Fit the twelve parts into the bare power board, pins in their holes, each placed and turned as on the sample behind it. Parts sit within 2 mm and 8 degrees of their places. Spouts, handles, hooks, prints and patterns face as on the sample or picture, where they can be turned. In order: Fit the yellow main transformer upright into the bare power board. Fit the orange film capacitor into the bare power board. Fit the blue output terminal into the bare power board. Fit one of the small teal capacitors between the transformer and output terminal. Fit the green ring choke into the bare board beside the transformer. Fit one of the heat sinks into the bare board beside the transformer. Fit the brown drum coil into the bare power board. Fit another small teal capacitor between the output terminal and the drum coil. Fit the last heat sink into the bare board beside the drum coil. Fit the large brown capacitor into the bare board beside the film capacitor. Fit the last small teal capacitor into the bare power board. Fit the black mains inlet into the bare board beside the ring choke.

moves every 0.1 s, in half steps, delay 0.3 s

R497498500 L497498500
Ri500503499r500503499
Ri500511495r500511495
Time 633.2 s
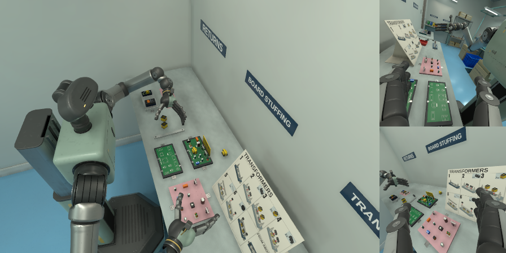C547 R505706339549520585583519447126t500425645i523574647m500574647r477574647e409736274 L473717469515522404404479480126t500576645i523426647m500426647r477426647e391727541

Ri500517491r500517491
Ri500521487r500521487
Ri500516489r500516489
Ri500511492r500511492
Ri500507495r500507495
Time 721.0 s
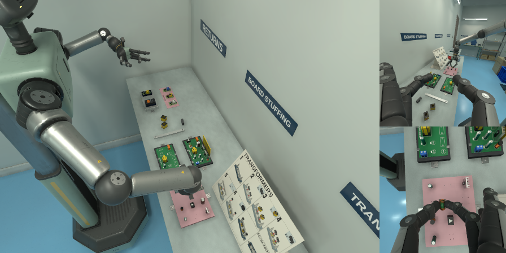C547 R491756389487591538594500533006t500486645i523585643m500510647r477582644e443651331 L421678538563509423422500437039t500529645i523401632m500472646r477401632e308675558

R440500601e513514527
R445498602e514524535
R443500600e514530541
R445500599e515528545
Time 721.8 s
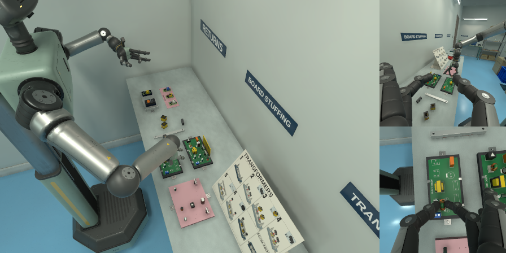C547 R465756436487591539594499534006t500486645i523585643m500510647r477582644e447661344 L421678538563509423422500437039t500529645i523401632m500472646r477401632e308675558

R476546540
R489542514
R496526502
R498512496
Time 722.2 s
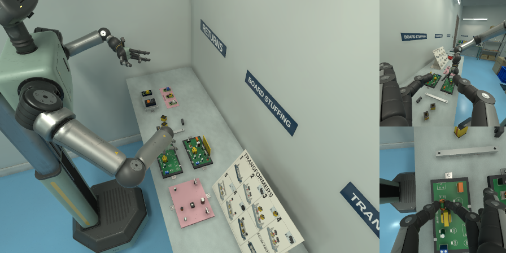C547 R457763451487591539594499534006t500486645i523585643m500510647r477582644e448670355 L421678539563509423422500437039t500529645i523401632m500472646r477401632e308675558

hold
hold
hold
hold
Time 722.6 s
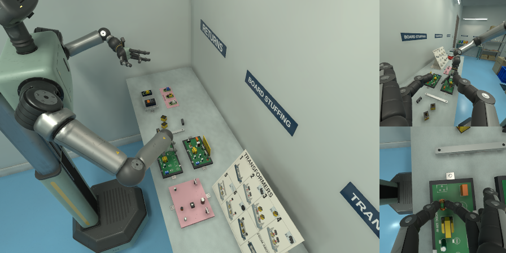C547 R457767451487591539594498534006t500486645i523585643m500510647r477582644e447671356 L421678538563509423422500437039t500529645i523401632m500472646r477401632e308675558

hold
R501498496
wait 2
R500500497499500499500
hold
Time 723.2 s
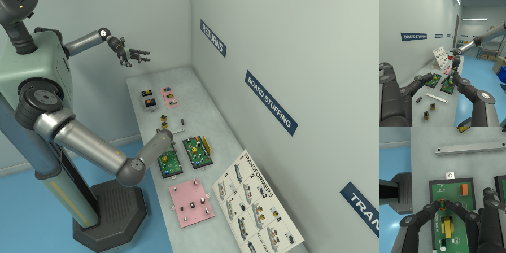C547 R457767451487591539594498534006t500486645i523585643m500510647r477582644e447671356 L421678539563509423422500437039t500529645i523401632m500472646r477401632e308675558

hold
R499502499500502497500
R499506499498504496500
R498506496
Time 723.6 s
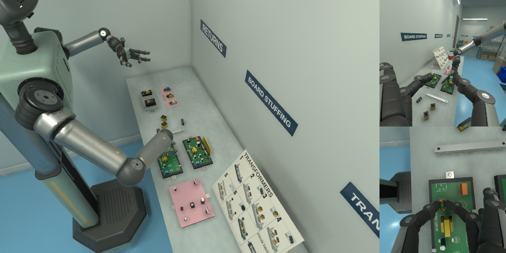C547 R457767451488591539594498534006t500486645i523585643m500510647r477582644e447671356 L421678539563509423422500437039t500529645i523401632m500472646r477401632e308675558

R499504499
R500504497
R499504499
R499502499
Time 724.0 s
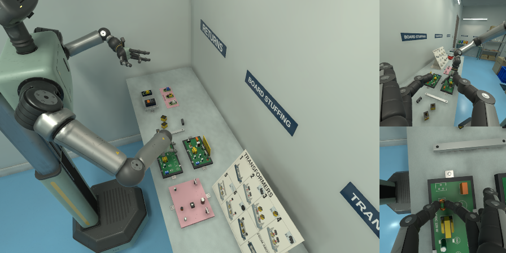C547 R457769451490592538595497532006t500486645i523585643m500510647r477582644e446672356 L421678539563509423422500437039t500529645i523401632m500472646r477401632e308675558

R499502499
R499502499
R499504499
hold
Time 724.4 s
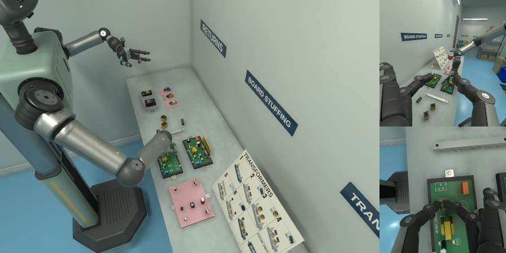C547 R457770451490592538595497532006t500486645i523585643m500510647r477582644e446673357 L421678539563509423422500437039t500529645i523401632m500472646r477401632e308675558

hold
Rt500507498m500490496r500499500
Rt500503499m500496498
Rt500499500m500501500r500501500
Rr500501500
Rt500499500
Rt500499500m500501500
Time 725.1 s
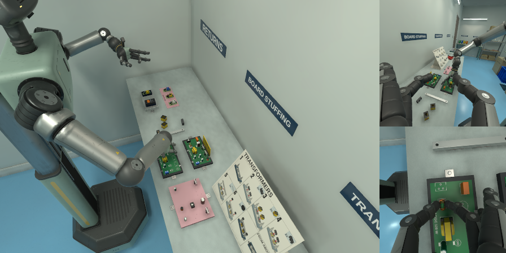C547 R457770451490592538595497532009t500485645i523585643m500512647r477582644e446673357 L421678539563509423422500437039t500529645i523401632m500472646r477401632e308675558

Rt500497500m500503500
Rt500496500m500504500
Ri500501499r500501499
Rt500499500i500509494m500503500r500510493
Ri500513491r500516490
Ri500513490m500501500
Rr500511492
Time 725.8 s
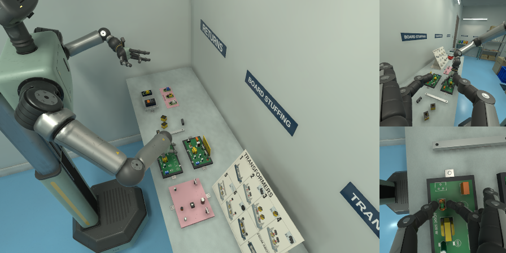C547 R457770451490592538595497532016t500481645i523585642m500516647r477582643e446673357 L421678539563509423422500437039t500529645i523401632m500472646r477401632e308675558

Ri500506495
hold
R500498497t500499500i500503498m500501500r500503497
R500490497t500495500m500505500
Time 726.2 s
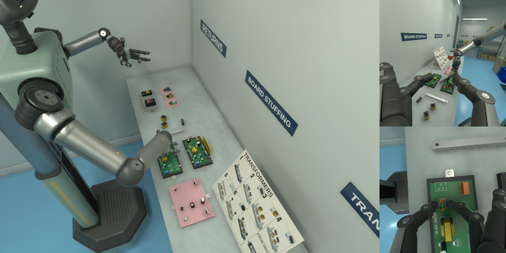C547 R457770451490592538595497532018t500482645i523599632m500517647r477599633e446673357 L421678539563509423422500437039t500529645i523401632m500472646r477401632e308675558

R501482496500502500500t500492500m500508500r500502498
R508468488501510501500t500491500i500501499m500509500r500504497e504482482
R519456477501520501500e502474466
R533462462503532500500r500502498
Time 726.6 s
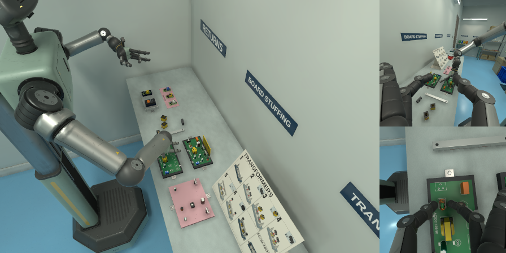C547 R457770451490592538595497532020t500481645i523602630m500518647r477600631e446673357 L421678539563509423422500437039t500529645i523401632m500472646r477401632e308675558

R543480449504542501500
R548492444506548503500
R551498444506550500500
R550500445506548500500
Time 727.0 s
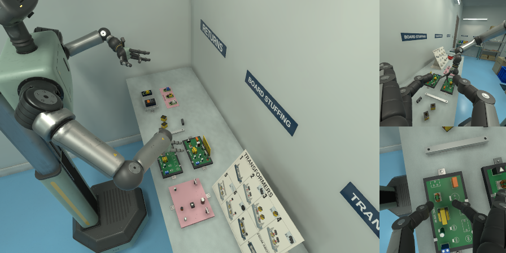C547 R463762445497591541599497514037t500472645i523602630m500527647r477603629e444668347 L421678539563509423422500437039t500529645i523401632m500472646r477401632e308675558

R550500445506550500500
R551498446504550498500e482492469
R551498446504550498500e485490472
R551498446506550497500
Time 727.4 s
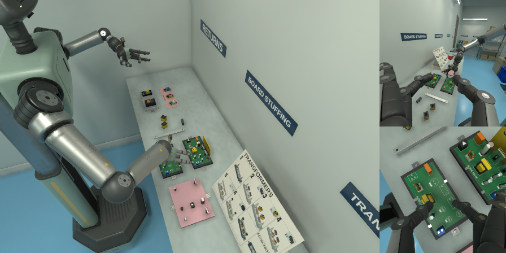C547 R473761435510590543598498481038t500472645i523602630m500527647r477603629e440667339 L421678538563509423422500437039t500529645i523401632m500472646r477401632e308675558

R551500446506550497500
R550500445504550498500
R550498448504550496500
R551500449504550496500e477522495
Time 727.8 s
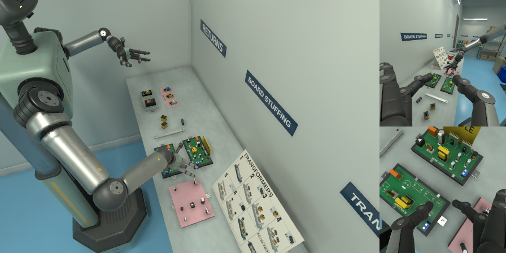C547 R486761422529588538582499442038t500472645i523602630m500527647r477603629e435665331 L421678538563509423422500437039t500529645i523401632m500472646r477401632e308675558

R550504451504550496500e462546502
R541510456503542497500e461552510
R533518462501536496500e471544513
R522516474500522497500e482532513
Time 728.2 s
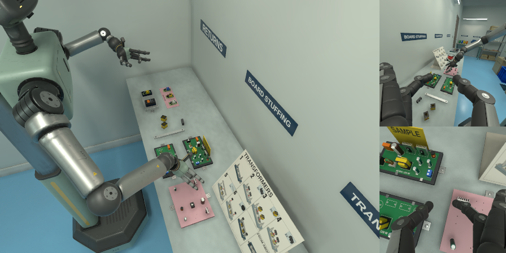C547 R498761411543586528554500416038t500472645i523602630m500527647r477603629e429670329 L421678538563509423422500437039t500529645i523401632m500472646r477401632e308675558

R510512487499510499500e488522510
hold
hold
hold
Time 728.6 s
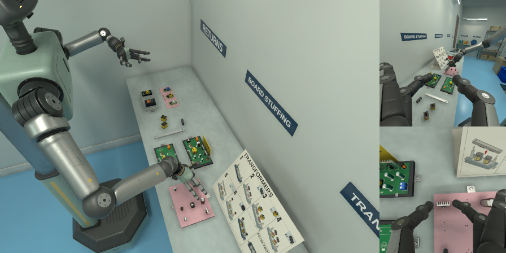C547 R505765404549585518535500406038t500472645i523602630m500527647r477603629e425676331 L421678538563509423422500437039t500529645i523401632m500472646r477401632e308675558

hold
R499500499
R497502500
R496504504
R496508504e490516510
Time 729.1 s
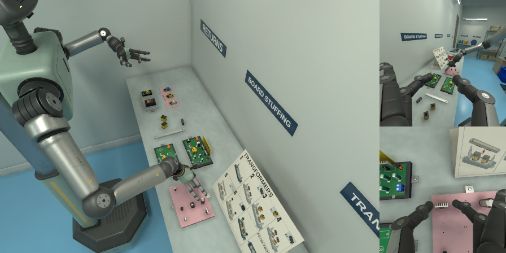C547 R505765404550585517534499406038t500472645i523602630m500527647r477603629e424678332 L421678538563509423422500437039t500529645i523401632m500472646r477401632e308675558

R496514502e486522512
R497518500e488520510
R499514499e490516510
R499508499e493510507
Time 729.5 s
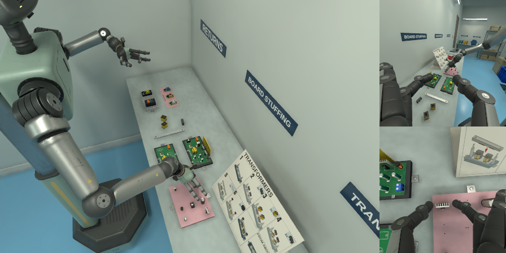C547 R505768405550585517534499406038t500472645i523602630m500527647r477603629e422680333 L421678538563509423422500437039t500529645i523401632m500472646r477401632e308675558

hold
R499500499
hold
hold
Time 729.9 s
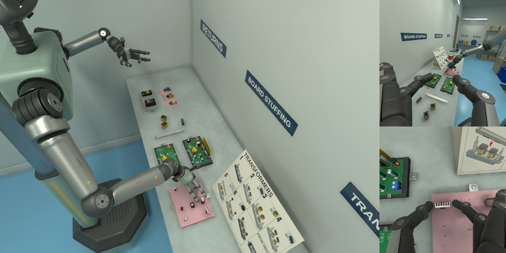C547 R505770405550585517534500406038t500472645i523602630m500527647r477603629e421682334 L421678538563509423422500437039t500529645i523401632m500472646r477401632e308675558

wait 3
R497498500
hold
hold
Rt500502500i500501499m500498500
Rt500505500m500494500
hold
Rt500505500m500494500
Rt500505500m500494500
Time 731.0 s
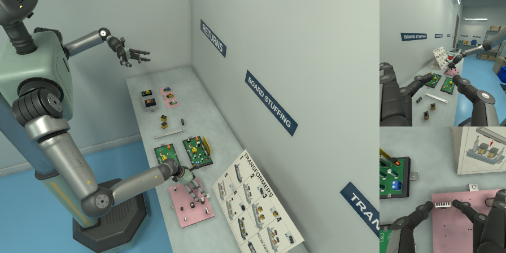C547 R504770405550585517534499406036t500472645i523601630m500526647r477603629e421683334 L421678538563509423422500437039t500529645i523401632m500472646r477401632e308675558

Rt500501500m500498499
Rt500503499i500501499m500494498r500499501
Rt500506498i500498501m500489496r500494505
Rt500509497i500495504m500486495
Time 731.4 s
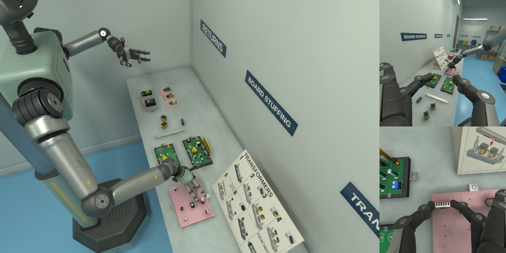C547 R504770405550585517534499406027t500477645i523601631m500521648r477603629e421683334 L421678538563509423422500437039t500529645i523401632m500472646r477401632e308675558

Ri500493505r500494505
Rt500509497i500495504m500486495r500494505
Ri500497502r500494505
Ri500499501r500493505
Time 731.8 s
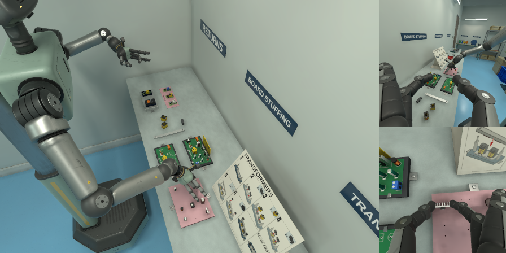C547 R504770405550585517534499406025t500477645i523595636m500520646r477598633e421683334 L421678538563509423422500437039t500529645i523401632m500472646r477401632e308675558

hold
R499492499i500498501
R497482500i500499501r500496502e492506500
R488462513e480514501
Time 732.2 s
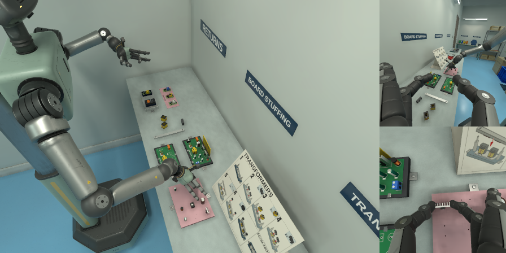C547 R504770405550585517534499406025t500477645i523590639m500520646r477592638e421683334 L421678538563509423422500437039t500529645i523401632m500472646r477401632e308675558

R475446532i500498501r500496502e473524508
R458448556i500499501r500495503e458546527
R441462577e442566550
R432480589499500499500i500499501r500496502e432570565
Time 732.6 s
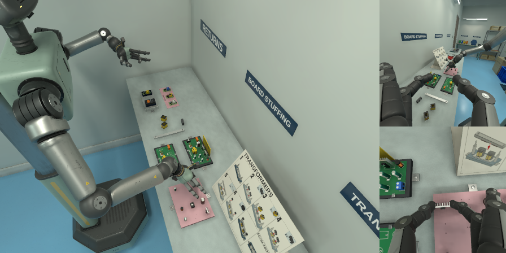C547 R503764407550585518534500406025t500477645i523589640m500520646r477586641e417685335 L421678538563509423422500437039t500529645i523401632m500472646r477401632e308675558

R432494589i500500499r500498501e441558565
R430508591497502500500e474534550
R433518591e512512534
R445526578
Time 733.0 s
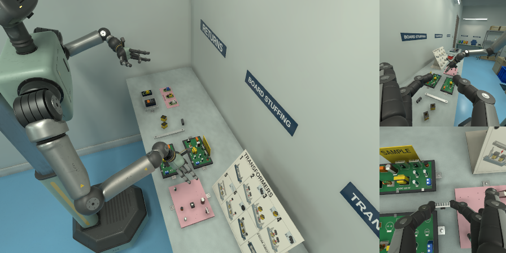C547 R490757424550585517534499406025t500477645i523588641m500520646r477581644e404699346 L421678538563509423422500437039t500529645i523401632m500472646r477401632e308675558

R455536559
R471530533
R485518513
hold
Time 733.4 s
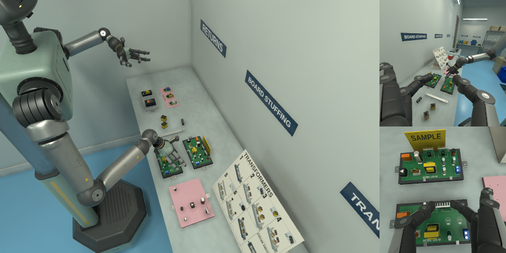C547 R477762443550585516533498406025t500477645i523583644m500520646r477581644e408701354 L421678539563509423422500437039t500529645i523401632m500472646r477401632e308675558

R499500499
hold
hold
R499500499
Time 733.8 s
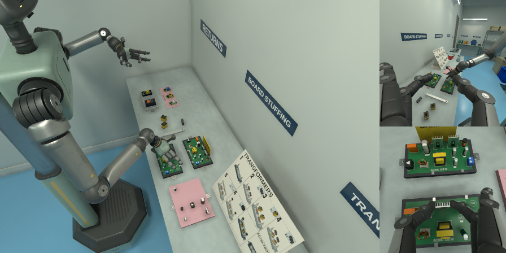C547 R474765446550585516533498406025t500477645i523583644m500520646r477581644e408701355 L421678539563509423422500437039t500529645i523401632m500472646r477401632e308675558

R497502500499500501500
R499506501499500504500
R500506500
R497504497
R497502497501500501500
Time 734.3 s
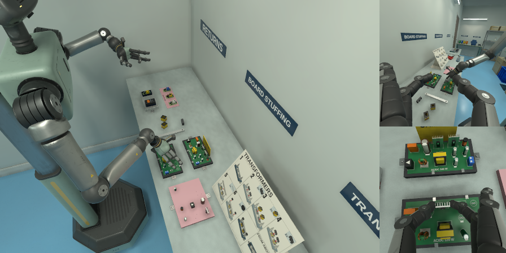C547 R474766446550585516533498406025t500477645i523583644m500520646r477581644e408701355 L421678539563509423422500437039t500529645i523401632m500472646r477401632e308675558

R499504499
R500504497
R500504497
hold
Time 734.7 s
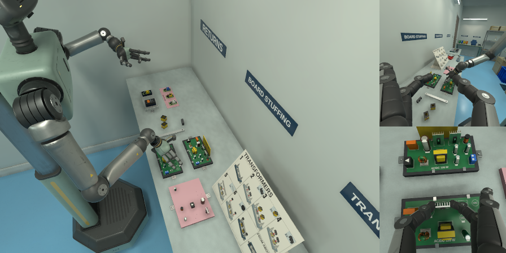C547 R474767447548586516533499406025t500477645i523583644m500520646r477581644e407702357 L421678539563509423422500437039t500529645i523401632m500472646r477401632e308675558

R497506497
hold
hold
hold
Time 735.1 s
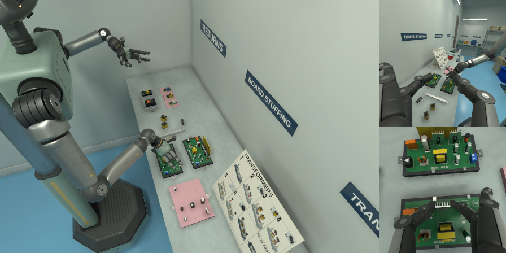C547 R474768447548586516533499406025t500478644i523583644m500520646r477581644e407702357 L421678539563509423422500437039t500529645i523401632m500472646r477401632e308675558

R497500497
R497496497
R500496497503500497500
R500496497508500494500e509490484
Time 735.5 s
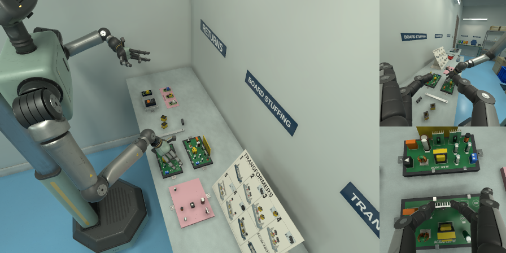C547 R474768447548586516533499406025t500478644i523583644m500520646r477581644e407702357 L421678539563509423422500437039t500529645i523401632m500472646r477401632e308675558

R500496497511500491500
R498498496511500491500
R497500497508500494500
R499502499
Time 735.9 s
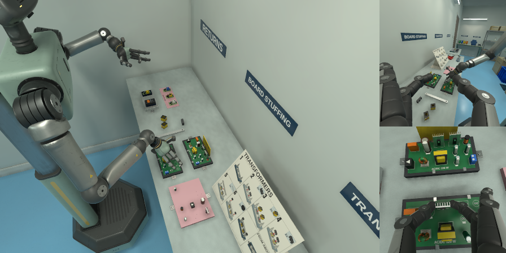C547 R474767447550584519533501406025t500478644i523583644m500520646r477581644e408701355 L421678539563509423422500437039t500529645i523401632m500472646r477401632e308675558

hold
R499504499
R497506497
R498506496
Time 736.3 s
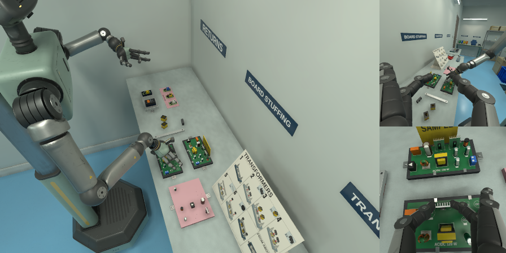C547 R474768447553582523533505406025t500478644i523583644m500520646r477581644e408700352 L421678538563509423422500437039t500529645i523401632m500472646r477401632e308675558

R498506496
R498508496m500487496r500499500
hold
hold
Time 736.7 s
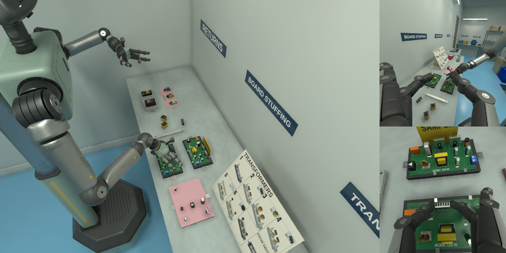C547 R474768447553581523533505406025t500477645i523583644m500520646r477581644e408700352 L421678539563509423422500437039t500529645i523401632m500472646r477401632e308675558

Rm500488497r500498501
R498504496
R498498496
R498494496
